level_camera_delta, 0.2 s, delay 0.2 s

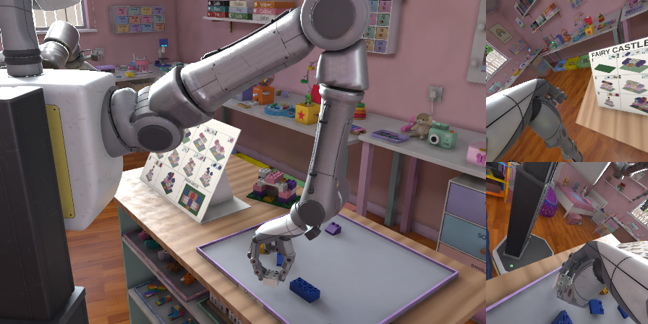R 62 570 810, 0 100 0, -91 0 40, 25, tips 15 27 134, 28 67 136, 9 69 135, -11 46 60. L -463 319 1332, 0 100 0, -10 0 -99, 104, tips 9 10 133, 25 -112 135, 6 -113 135, -11 -113 131. Base. Camera 634, 0 36 93, 100 0 0

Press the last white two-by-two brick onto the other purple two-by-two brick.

R531474552500524500486t507545480i494476491m497480490r500500500 L500500500500500500500 B500500500
